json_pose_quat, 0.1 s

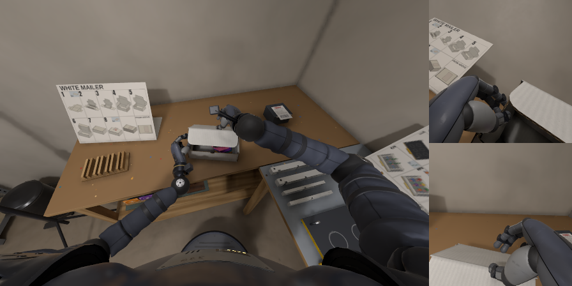R 551 -16 222, 30 44 -85, 95 -23 22, 26, tips 15 26 124, 23 68 126, 6 67 125, -10 40 66, -21 39 60. L 559 125 108, 88 -44 -18, -47 -78 -42, 1, tips 19 -41 125, 25 -62 127, 6 -53 126, -10 -43 56, -22 -42 51. Base. Head 1 52. Camera 125 1 630, 62 1 -79, 1 -100 0
{"right": {"position": [0.551, -0.016, 0.222], "rotation": [0.073, -0.736, -0.618, -0.268], "gripper": 0.026, "thumb": [0.015, 0.026, 0.124], "index": [0.023, 0.068, 0.126], "middle": [0.006, 0.067, 0.125], "ring": [-0.010, 0.040, 0.066], "little": [-0.021, 0.039, 0.060]}, "left": {"position": [0.559, 0.125, 0.108], "rotation": [0.009, 0.692, -0.334, 0.640], "gripper": 0.001, "thumb": [0.019, -0.041, 0.125], "index": [0.025, -0.062, 0.127], "middle": [0.006, -0.053, 0.126], "ring": [-0.010, -0.043, 0.056], "little": [-0.022, -0.042, 0.051]}, "base": [0.000, 0.000, 0.000], "head": [0.010, 0.906]}

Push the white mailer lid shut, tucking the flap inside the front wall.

{"right": {"position": [0.559, 0.046, 0.215], "rotation": [0.084, -0.719, -0.672, -0.155], "little": [-0.021, 0.039, 0.059]}, "left": {"position": [0.559, 0.123, 0.106], "rotation": [0.012, 0.692, -0.338, 0.637], "gripper": 0.000, "thumb": [0.017, -0.055, 0.120], "index": [0.022, -0.049, 0.123], "middle": [0.006, -0.047, 0.122]}}
